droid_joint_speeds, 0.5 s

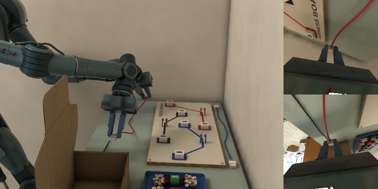R joints 76 3 -95 45 -116 104 -39, 555 -154 857, -10 -54 -83, 99 -14 -3, 19. L joints 40 -14 13 65 130 80 -98, 615 290 841, 29 53 -79, -95 12 -27, 19. Torso joints 407. Base. Camera 750 -1203 1335, -10 95 -31, 99 10 0

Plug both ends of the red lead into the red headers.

[0.19, 0.17, 0.09, 0.38, 0.06, 0.12, 0.00, 1.00, -0.25, 0.03, -0.41, 0.30, 0.08, 0.04, 1.13, 1.00, 0.001, 0.000, 0.000, 0.000]
